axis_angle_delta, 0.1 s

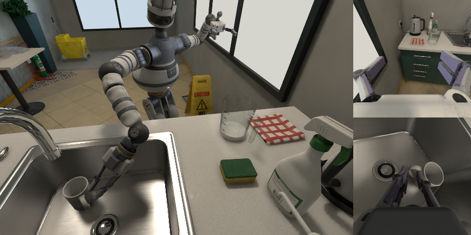R 326 -732 849, -20 -75 -63, -91 -9 39, 22. L 298 243 1152, 78 -58 -24, -60 -80 0, 120. Camera 728 -826 1376, -48 64 -60, 80 59 -1

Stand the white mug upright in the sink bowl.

right position: 0.1 0.1 5.5; rotation: -0.33 0.63 -0.70 0.7; gripper: 6.2
left position: 0.0 0.0 0.0
